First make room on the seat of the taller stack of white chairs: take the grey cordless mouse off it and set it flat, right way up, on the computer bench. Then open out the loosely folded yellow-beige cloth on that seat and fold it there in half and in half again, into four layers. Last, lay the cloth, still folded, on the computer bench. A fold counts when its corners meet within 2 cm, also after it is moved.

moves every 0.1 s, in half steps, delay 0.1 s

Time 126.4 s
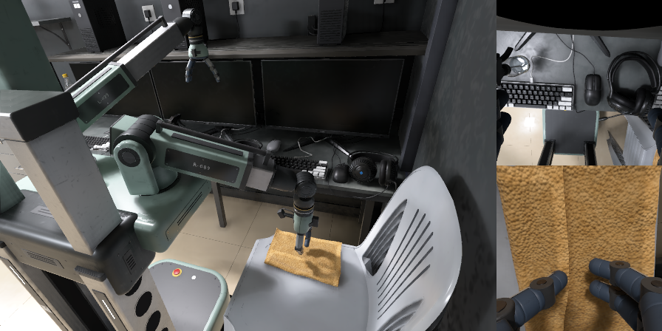C533 R529683401498600496538505592019t500481645i512517647m488516647e507613405 L442580558500600500594500466126t500575645i512426647m488426647e427528541

R499532503t500505500i500495500m500495500
R498518501t500505500
Rt500506498i500495498m500495498
Rt500512495i500490496m500490496
hold
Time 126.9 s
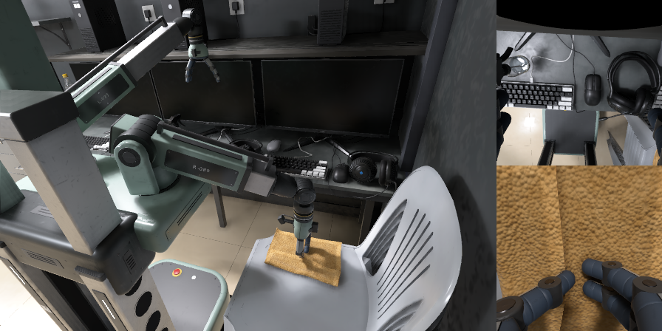C533 R529689401499600495537505593005t500488645i512510646m488510646e507618406 L442580558500600500594500466126t500575645i512426647m488426647e427528541

Rt500506497i500494498m500494498
Rt500502500i500498500m500498500
Rt500499501i500500501m500500501
Rt500494503i500506502m500506502
R498498497t500494503i500506502m500506502
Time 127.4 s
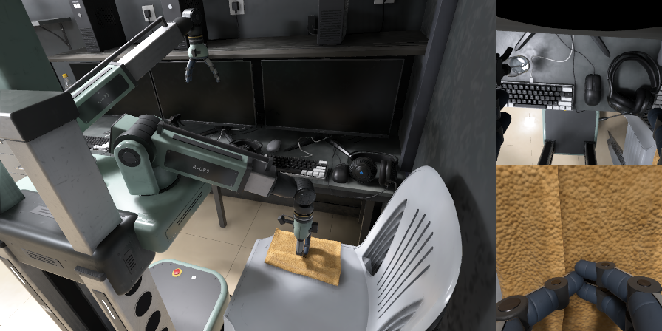C533 R529689401499600495537505593000t500495643i512504645m488504645e507618406 L442580558500600500594500466126t500575645i512426647m488426647e427528541

R495498489
R494498487
R495498491m500502501
hold
Ri500501501
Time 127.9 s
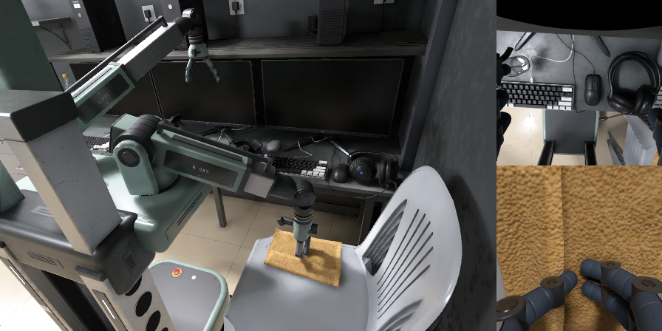C533 R529689400499600495537505593003t500490645i512509646m488509646e507618404 L442580558500600500594500466126t500575645i512426647m488426647e427528541

R499498498t500494500i500507501m500507500
R495500491502500499500i500508500m500508500
R490500480i500509500m500509500
R488502472503500501500t500493500i500512500m500511500
R487500471503500501500t500494500i500511500m500511500
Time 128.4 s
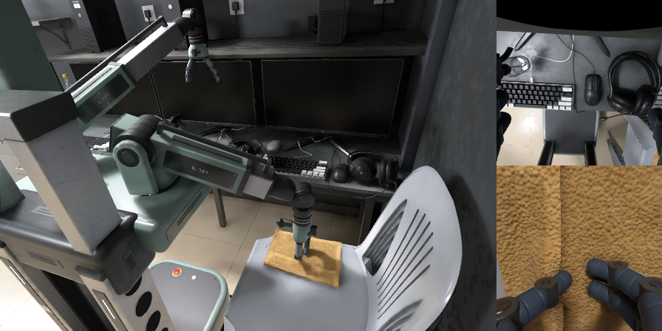C533 R528689398499600496537504593016t500484645i512517646m488517646e506618403 L442580558500600500594500466126t500575645i512426647m488426647e427528541

R487500471t500491500i500514500m500513500
R487500471502500499500t500492500i500512500m500511500
R488500472t500490501i500514500m500513500
R489500474502500499500t500491500i500512499m500512499
R490500480t500491500i500512499m500513499
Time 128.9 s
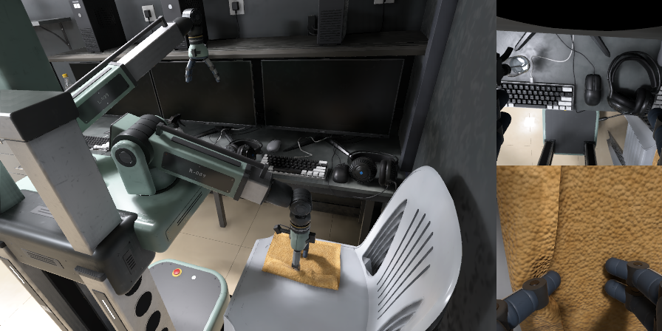C533 R525689391499600498537502593045t500472646i512534646m488534646e503618397 L442580558500600500594500466126t500575645i512426647m488426647e427528541

R492500484t500491500i500511499m500511499
R493500485t500489500i500511500m500510500
R494500487t500487500i500510500m500510500
R494500487t500486499i500510500m500510500
R493500488500500500500t500485499i500509500m500509500
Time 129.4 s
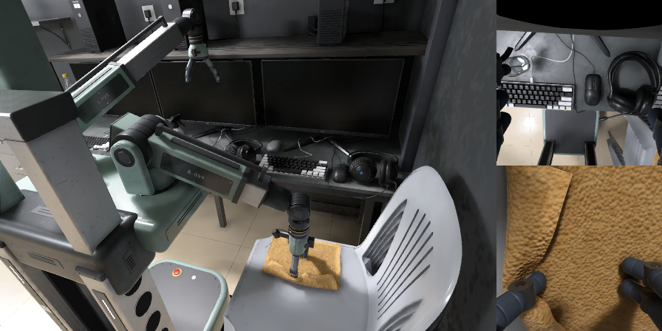C533 R524689388499600499537501593075t500458646i512549645m488549645e502618393 L442580558500600500594500466126t500575645i512426647m488426647e427528541

R493500488i500509500m500509500
R493498488t500493500i500510499m500510499
R494498487i500508500m500508500
R494498487500500500500t500496501i500508500m500508500
R494498487t500495501i500502501m500502501
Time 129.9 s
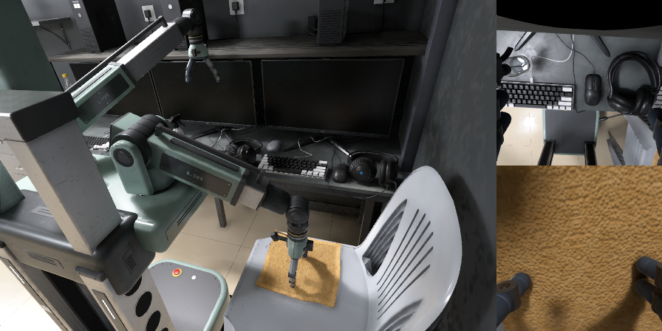C533 R523689385500600499537501593101t500445645i512562645m488562645e501618391 L442580558500600500594500466126t500575645i512426647m488426647e427528541

R493498488t500493500i500499501m500499501
R493498488t500492500i500500501m500500501
R493500488t500492500m500502501
R494500487t500490500i500506501m500506501
R494498487t500495500
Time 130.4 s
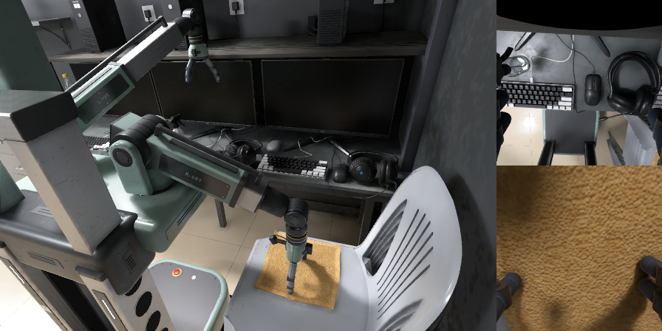C533 R521689382500600499537501593115t500434646i512565646m488566646e500618389 L442580558500600500594500466126t500575645i512426647m488426647e427528541

R494498487t500494501i500510500m500510500
R495500489t500493499i500509499m500508499
R495500489t500495499i500507499m500507499
R494498487t500496499
R493484485m500501500
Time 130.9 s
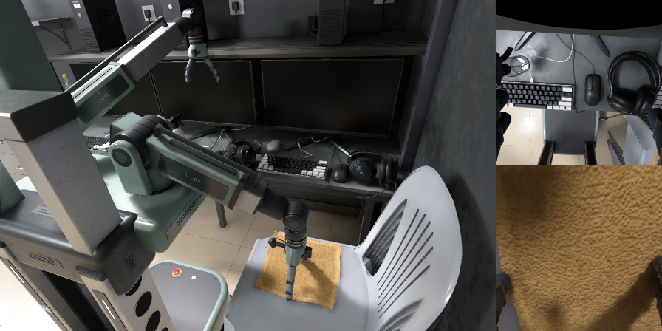C533 R520689379500600499537501593126t500425645i512578645m488579645e499618386 L442580558500600500594500466126t500575645i512426647m488426647e427528541

R491468482t500500501i500497501m500499501
R486448473i500496501m500496501
R484436463502500499500t500507500i500490501m500490501
R486444454505498497500t500513500i500486501m500484501
R490460450510494497500i500488500m500488500
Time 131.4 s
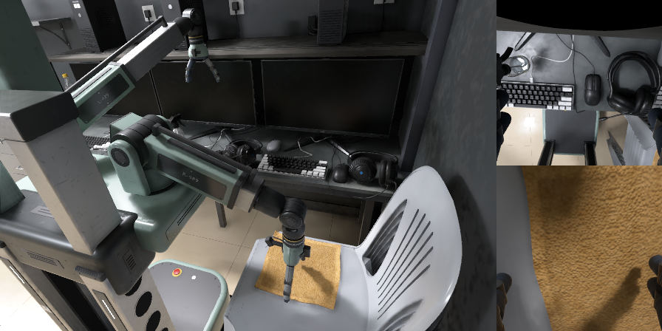C533 R518681373500600500537500593126t500428646i512571647m488571647e497612383 L442580558500600500594500466126t500575645i512426647m488426647e427528541

R494476448513492494500t500509499i500489499m500490499
R498482450513492494500t500506499i500490499m500490499
R498488466510494497500t500506500i500489500m500489500
R500492484t500506500i500488500m500488500
Rt500507500i500488500m500488500
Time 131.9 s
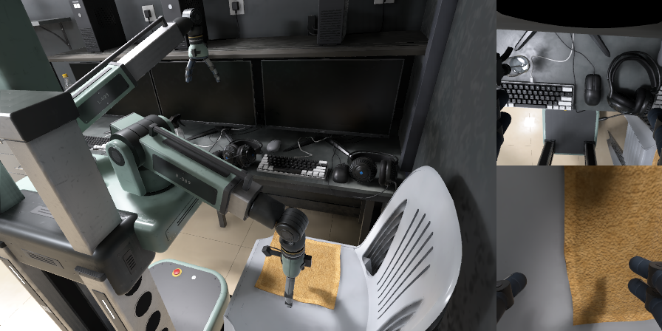C533 R518676364503600509532491594093t500442646i512551647m488552647e495607370 L442580558500600500594500466126t500575645i512426647m488426647e427528541

Rt500508500i500488500m500488500
Rt500508500i500488500m500488500
Rt500509500i500488500m500488500
Rt500509500i500488500m500488500
Rt500509500i500488500m500488500
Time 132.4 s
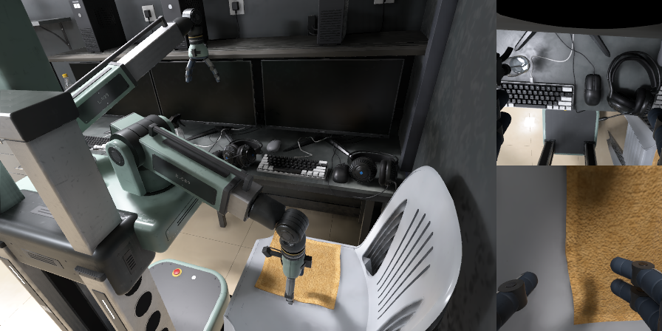C533 R518676364503600509532491594063t500454646i512534647m488535647e495607370 L442580558500600500594500466126t500575645i512426647m488426647e427528541

Rt500509500i500495500m500494500
Rt500511500i500495500m500495500
Rt500512500i500496500m500496500
Rt500512500
Rt500504499i500495499m500495499
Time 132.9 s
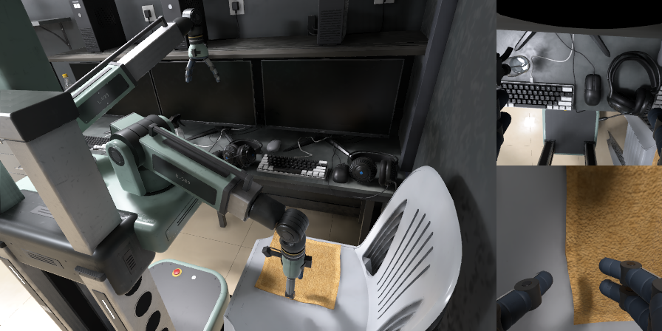C533 R518676364503600509532491594041t500468646i512526647m488526647e495607370 L442580558500600500594500466126t500575645i512426647m488426647e427528541

Rt500503500i500499500m500499500
R501512502t500506499i500496499m500495499
R504534502t500513497i500492498m500491498
R505552504t500503500i500498500m500498500
R505558504t500498501i500503501m500504501
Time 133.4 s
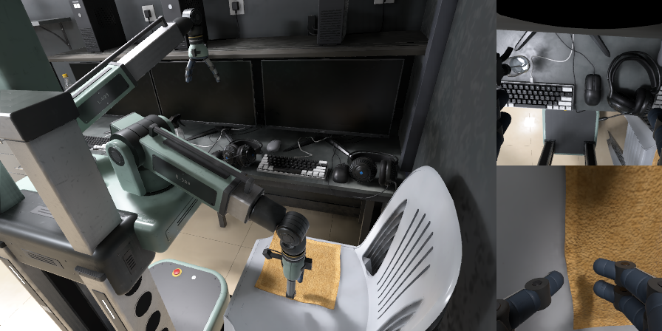C533 R518681364503600509532491594022t500480644i512519645m488518645e496611370 L442580558500600500594500466126t500575645i512426647m488426647e427528541

R505552504
R502542503
R501528502
Ri500501500
Rt500501500i500499500m500498500
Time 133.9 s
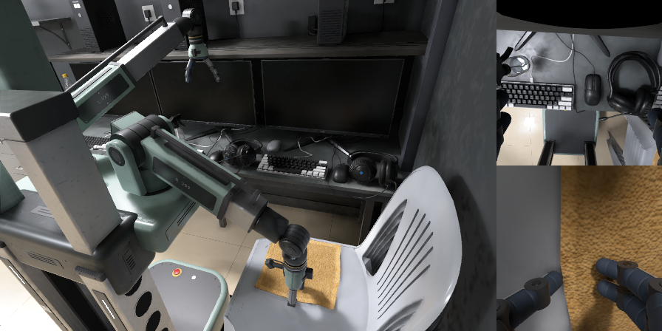C533 R519689364503600508532491594032t500476645i512524647m488524647e497618370 L442580558500600500594500466126t500575645i512426647m488426647e427528541

Rt500504501i500495500m500495500
hold
Ri500495500m500495500
Rt500504500i500495500m500495500
Rt500505500i500495500m500495500
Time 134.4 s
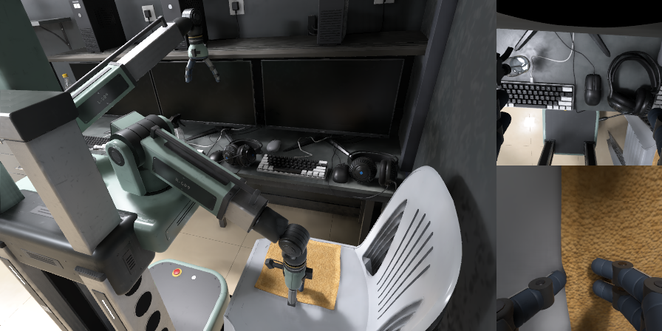C533 R519689364503600508532492594023t500479645i512519647m488520647e497618370 L442580558500600500594500466126t500575645i512426647m488426647e427528541

Ri500495500m500494500
Rt500504501i500495500m500494500
Rt500503501i500495500m500494500
Rt500504501i500495500m500494500
Rt500504500i500495500m500494500
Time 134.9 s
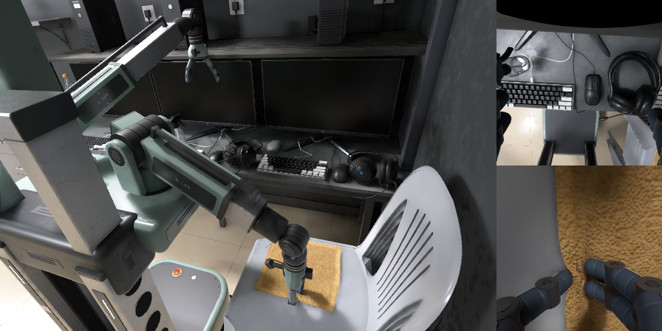C533 R519689364503600508532492594010t500486645i512512647m488512647e497618370 L442580558500600500594500466126t500575645i512426647m488426647e427528541

Rt500504500i500495500m500494500
Rt500504500i500495500m500494500
Rt500504501i500494500m500494500
Rt500505500i500494499m500494499
Rt500503500i500493499m500499499
